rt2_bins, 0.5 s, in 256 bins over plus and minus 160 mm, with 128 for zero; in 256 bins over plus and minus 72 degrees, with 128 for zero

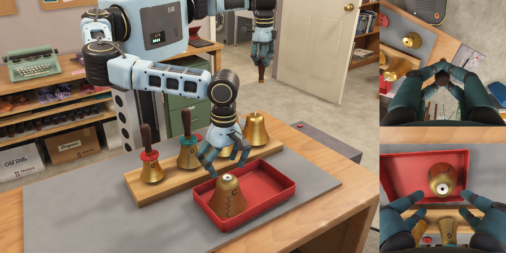R 581 -260 130, -1 -1 -100, -34 -94 1, 62, tips 18 -40 123, 19 39 123, -19 39 122, -19 -39 122. L 408 216 249, 0 0 -100, -9 100 0, 0, tips 19 4 130, 19 -5 131, -19 -4 130, -19 5 130. Base. Camera 946 -747 599, -61 62 -49, 74 67 -6

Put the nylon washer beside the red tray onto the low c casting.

0 126 129 107 128 128 128 180 128 141 117 128 116 117 128 116 117 128 141 117 128 128 128 128 128 128 255 128 128 128 128 128 128 128 128 128 128 128 128 128 128 128
